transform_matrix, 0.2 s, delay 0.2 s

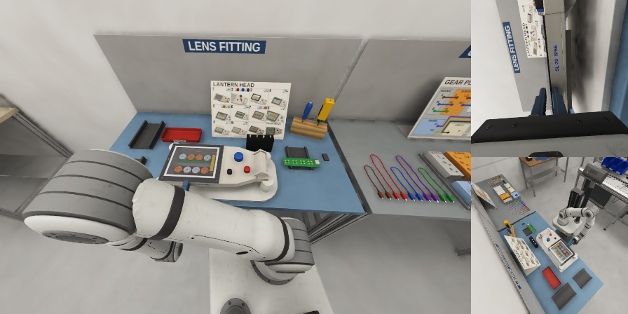R 333 289 85, 98 -19 0, 0 1 -100, 12. Base. Head -8 51. Camera -1 139 641, 62 -9 -78, -14 -99 0
matrix: -0.195 0.001 0.981 0.333 -0.981 0.008 -0.195 0.289 -0.008 -1.000 -0.001 0.085; gripper: 0.012
base: 0.000 0.000 0.000
head: -0.141 0.890

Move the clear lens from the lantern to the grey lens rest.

matrix: -0.195 -0.043 0.980 0.333 -0.981 0.014 -0.194 0.289 -0.005 -0.999 -0.045 0.097
head: -0.140 0.889
